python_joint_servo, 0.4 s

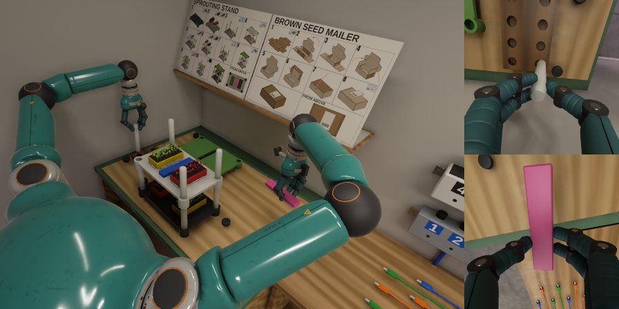R joints 146 72 -109 90 118 -86 61, 544 -240 193, -1 0 -100, 94 -33 -1, 23, tips 0 -20 145, 12 20 146, -12 21 147. L joints 129 90 -94 81 107 -95 10, 539 435 178, 0 -1 -100, -99 13 0, 10, tips 0 12 145, 12 -13 146, -12 -15 146. Torso joints 373. Base. Camera -109 -415 768, 71 42 -57, 55 -83 8
right.servo_j([2.550, 1.255, -1.897, 1.575, 2.067, -1.504, 1.066])
right.gripper.move(0.023)
right.move_thumb(0.000, -0.020, 0.145)
right.move_index(0.012, 0.020, 0.146)
right.move_middle(-0.012, 0.021, 0.147)
left.servo_j([2.255, 1.575, -1.633, 1.405, 1.876, -1.655, 0.167])
left.gripper.move(0.010)
left.move_thumb(0.000, 0.012, 0.145)
left.move_index(0.012, -0.013, 0.146)
left.move_middle(-0.012, -0.015, 0.146)
torso.move(0.373)
base.move(0.000, 0.000, 0.000)

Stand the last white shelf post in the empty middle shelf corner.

right.gripper.move(0.009)
right.move_thumb(0.000, -0.005, 0.139)
right.move_index(0.012, 0.008, 0.142)
right.move_middle(-0.012, 0.009, 0.143)
left.servo_j([2.371, 1.620, -1.543, 1.626, 1.931, -1.794, 0.400])
left.gripper.move(0.000)
left.move_thumb(0.000, 0.000, 0.139)
left.move_index(0.012, -0.005, 0.143)
left.move_middle(-0.012, -0.004, 0.142)
